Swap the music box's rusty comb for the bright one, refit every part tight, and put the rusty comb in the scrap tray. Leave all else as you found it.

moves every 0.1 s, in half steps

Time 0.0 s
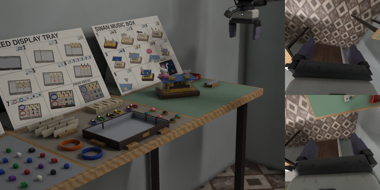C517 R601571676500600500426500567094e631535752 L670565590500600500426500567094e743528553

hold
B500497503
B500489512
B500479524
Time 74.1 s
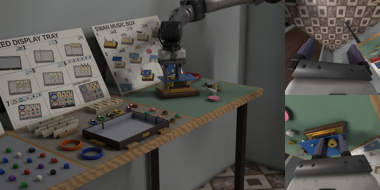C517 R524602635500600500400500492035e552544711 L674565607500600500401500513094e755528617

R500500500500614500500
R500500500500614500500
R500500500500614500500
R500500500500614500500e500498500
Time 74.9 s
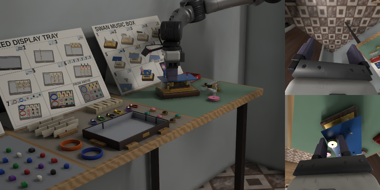C517 R524602635500600500509500600035e553545711 L674565607500600500401500513094e755528617

R500500500500614500500
R500500500500614500500e500498500
R500500500500614500500
R500498500500606500465
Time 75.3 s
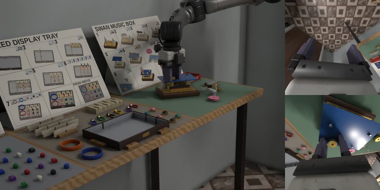C517 R525602635500600500575500566035e553545711 L674565607500600500401500513094e755528617

R500500500500566500500
hold
R500500500500504500500
hold
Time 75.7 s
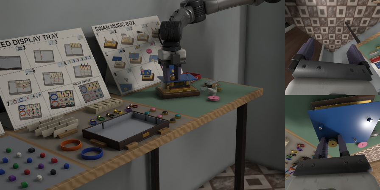C517 R524602635500600500595500531031e553546711 L674565607500600500401500513094e755528617

hold
hold
hold
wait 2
R500500500500450500500
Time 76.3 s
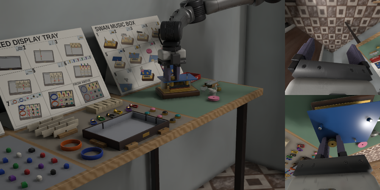C517 R525602635500600500594500535023e553546711 L674565607500600500401500513094e755528617

R500500500500402500500
R500500500500388500500
R500500500500386500500
R500500500500386500500e498492500
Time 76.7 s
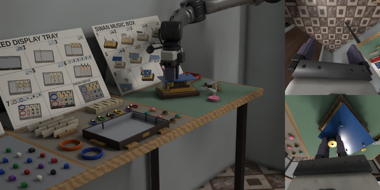C517 R525602635500600500534500594023e553546711 L674565607500600500401500513094e755528617

R500500500500386500500
R500500500500384500500
R500500498500384500500
R500500498500386500500
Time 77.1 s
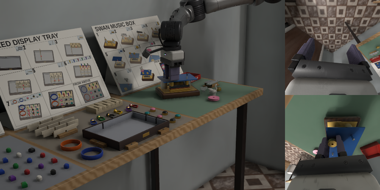C517 R525602635500600500450500587023e552545711 L674565607500600500401500513094e755528617

R500500498500386500500
R500500498500386500500
R500500498500386500500
R500500498500384500500
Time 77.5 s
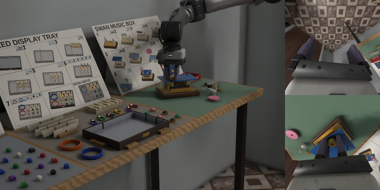C517 R525602635500600500402500518023e552545711 L674565607500600500401500513094e755528617

R500500498500386498500e500494500
R500500498500386500500
R500500498500384500500
R502500498500384500500
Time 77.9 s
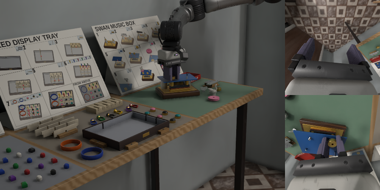C517 R524602635500600500417500445023e552544711 L674565607500600500401500513094e755528617

R502500498500386500500
R502500498500386500500
R502500498500386500500
R502500500500386500500
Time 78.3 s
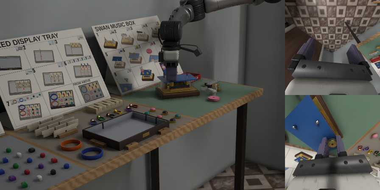C517 R524602635500600500500500400023e552544711 L674565607500600500401500513094e755528617

R502500500500384500500e498492498
R502500500500386500500
R502500500500394500512
R502500500500434500500
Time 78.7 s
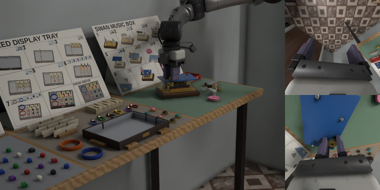C517 R524602635500600500567500426023e552543711 L674565607500600500401500513094e755528617

R502500500500478500500
R500500500500496500500
R498500500500508500500
R498500500500550500500
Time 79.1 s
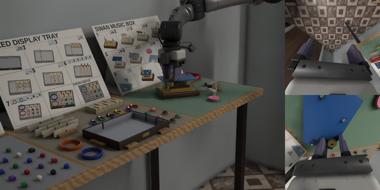C517 R524602635500600500569500428035e552543711 L674565607500600500401500513094e755528617

R500500500500592500500
R500500500500610500500
R500500500500614500500
R500500502502614500500
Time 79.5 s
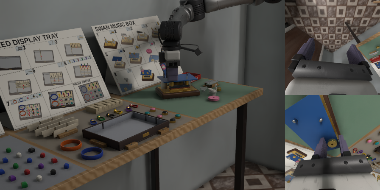C517 R524602635500600500505500400035e552544711 L674565607500600500401500513094e755528617

R500500500500614500500
R500500500500616500500e500498502
R502500500500616500500
R500500500500616500500
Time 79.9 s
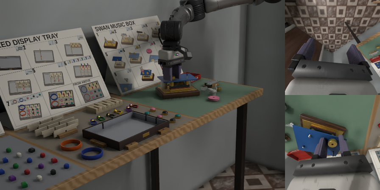C517 R525602635500600500419500441035e552544711 L674565607500600500401500513094e755528617

R500502500500614500500
R500500500500614500500
R500500500500614500500e500498500
R500500500500614500500
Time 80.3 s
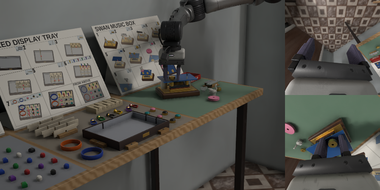C517 R525602635500600500403500523035e552544711 L674565607500600500401500513094e755528617

R500498500500616500500
R500500500500614500500
R500500500500614500500
R500500500500614500500
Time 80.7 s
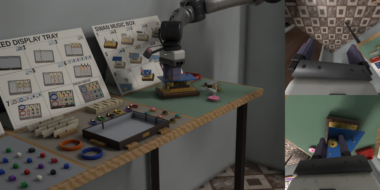C517 R525602635500600500456500590035e553545711 L674565607500600500401500513094e755528617

R500500500500614500500e498494498
R500500500500614500500
R498498500498614500500
R500500500498616500500
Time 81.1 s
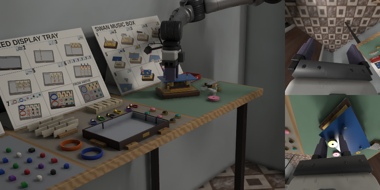C517 R524602635500600500540500592035e552544711 L674565607500600500401500513094e755528617

R500502500500614500500
R502502500500614500500
R500500500500606500465
R500500500500566500500
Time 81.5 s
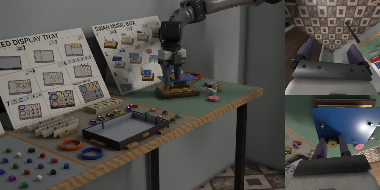C517 R525602635500600500594500535035e553546711 L674565607500600500401500513094e755528617

R500500500500524500500
hold
hold
hold
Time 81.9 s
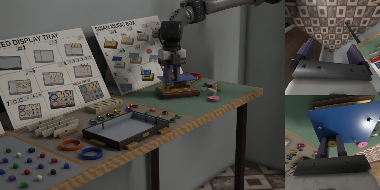C517 R525602635500600500595500531023e553546711 L674565607500600500401500513094e755528617

hold
hold
R500500500500450500500
R500498500500402500500
R500498500500386500500
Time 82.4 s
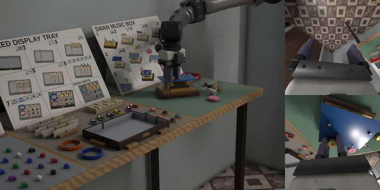C517 R525602635500600500571500571023e553546711 L674565607500600500401500513094e755528617

R500500500500386500500
R498498500500386500500e498490498
R498498500500386500500
R498500500500386500500
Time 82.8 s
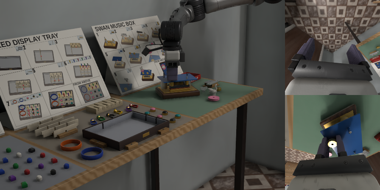C517 R525602635500600500491500600023e552544711 L674565607500600500401500513094e755528617

R498500498500386500500
R498500498500384500500
R500498498500384500500
R500500498500386500500
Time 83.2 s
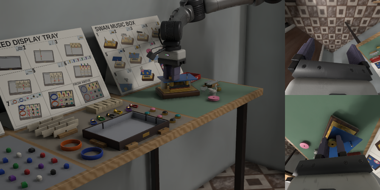C517 R525602635500600500418500557023e552544711 L674565607500600500401500513094e755528617

R500500498500386500500
R500500498500386500500
R500500498500386500500
R500500498500384500500e500492498
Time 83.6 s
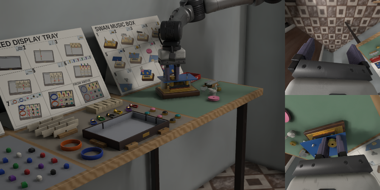C517 R524602635500600500401500485023e552544711 L674565607500600500401500513094e755528617

R500500498500384500500
R502500498500386500500
R502500498500386500500
R502498498500384500500
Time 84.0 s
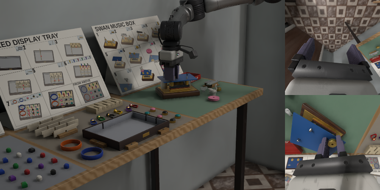C517 R524602635500600500458500409023e552543711 L674565607500600500401500513094e755528617

R502498498500384500500
R502498500500386500500
R502500500500386500500
R502500500500386500500
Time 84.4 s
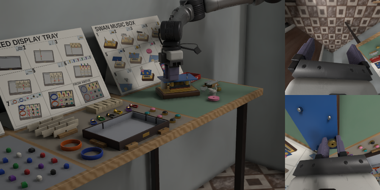C517 R524602635500600500543500410023e552543711 L674565607500600500401500513094e755528617

R500498500500392500512
R500498500500434500500
R500500502500478500500
hold
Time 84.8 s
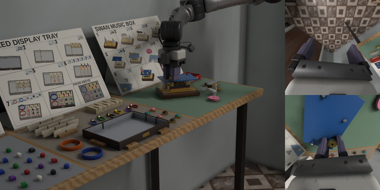C517 R525602635500600500575500434030e552544711 L674565607500600500401500513094e755528617

hold
hold
R500500500500508500500
R500500500500548500500
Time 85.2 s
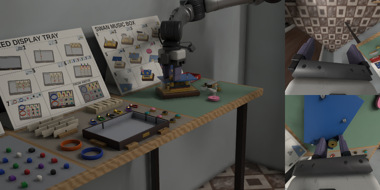C517 R525602635500600500570500429035e552543711 L674565607500600500401500513094e755528617

R500500500500592500500e498492498
R500500500500610500500
R500498500500614500500
R500500500500614500500
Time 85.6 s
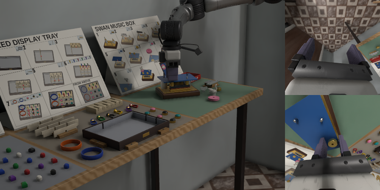C517 R525601635500600500495500400035e552543711 L674565607500600500401500513094e755528617

R500500500500614500500
R500500500500614500500
R500500500500614500500
R500500500500616500500
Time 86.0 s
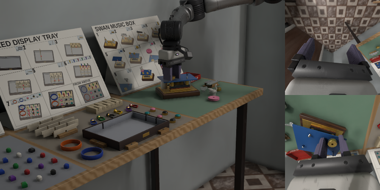C517 R524602635500600500420500440035e552543711 L674565607500600500401500513094e755528617

R500500500500616500500
R500500500500614498500
R500500500500614498500
R500500500500614500500
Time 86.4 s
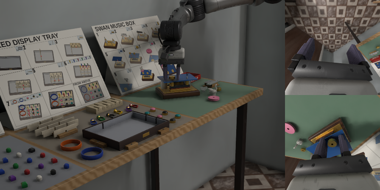C517 R524601635500600500403500523035e552544711 L674565607500600500401500513094e755528617

R500500500500614500500e500498500
R500500500500614500500
R500500500500614500500
R500502500500614500500
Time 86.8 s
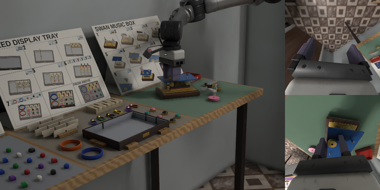C517 R525602635500600500455500589035e552545711 L674565607500600500401500513094e755528617

R500500500500614500500
R500500500500616500500e500500498
R500500500500616500500
R500500500500614500500
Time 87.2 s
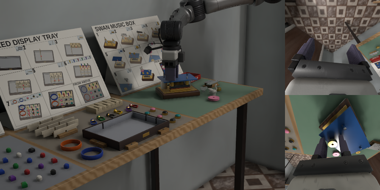C517 R524601635500600500539500592035e553545711 L674565607500600500401500513094e755528617

R500500500500614500500
R500500500500614500500
R500500500500606500465e500498500
R500500500500566500500
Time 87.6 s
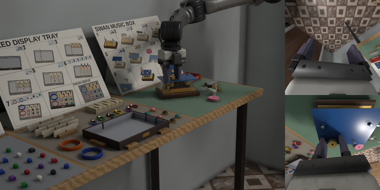C517 R525602635500600500593500536035e553546711 L674565607500600500401500513094e755528617

R500498500500524500500
hold
R500500500
hold
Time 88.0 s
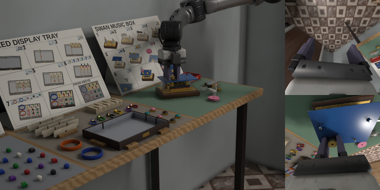C517 R525602635500600500595500532024e553545711 L674565607500600500401500513094e755528617

hold
hold
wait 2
R500500500500454500500
R500500500500408500500
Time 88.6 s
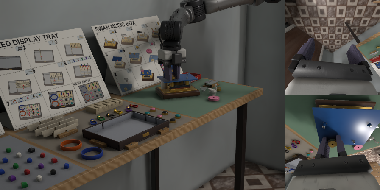C517 R525602635500600500585500553023e553545711 L674565607500600500401500513094e755528617

R500500500500394500500
R500500500500394500500
R500500500500392500500
R500500500500392500500
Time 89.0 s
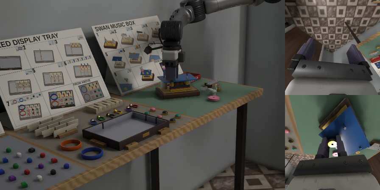C517 R525601635500600500519500598023e553545711 L674565607500600500401500513094e755528617

R500500500500392500500
R500500500500392500500e498492500
R500500500500392500500
R500500500500392500500
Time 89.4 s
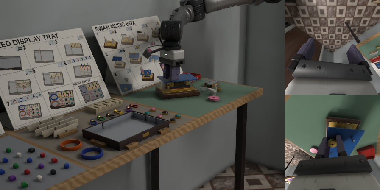C517 R525601635500600500449500586023e552544711 L674565607500600500401500513094e755528617

R500498500500392500500
R500498500500392500500
R500498500500392500500
R500498500500394500500
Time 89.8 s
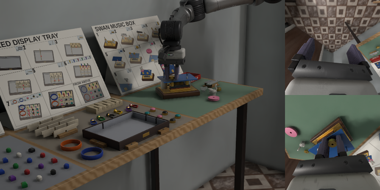C517 R525601635500600500401500512023e552544711 L674565607500600500401500513094e755528617

R500498500500394500500
R500498500500392500500
R500498500500392500500e498490498
R500498500500392500500
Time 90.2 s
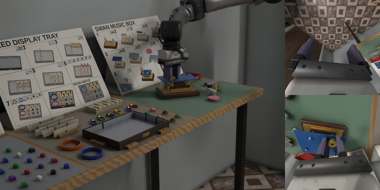C517 R525601635500600500424500436023e552543711 L674565607500600500401500513094e755528617

R500498500500392500500
R500498500500392500500
R500498500500392500500
R500498500500394500500
